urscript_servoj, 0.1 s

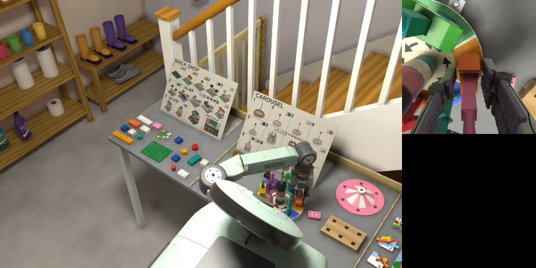R joints -66 108 86 109 72 88 -67, 683 77 75, 1 -1 -100, 41 -91 1, 36. Torso joints 570. Base. Camera -407 -286 1448, 59 45 -67, 56 -82 -6
servoj([-1.1601, 1.8775, 1.4924, 1.9044, 1.2565, 1.5330, -1.1743])
rq_move(179)
set_torso([0.570])
set_base([0.000, 0.000, 0.0000])

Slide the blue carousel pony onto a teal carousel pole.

servoj([-1.1615, 1.8964, 1.4662, 1.8900, 1.2303, 1.5549, -1.1671])
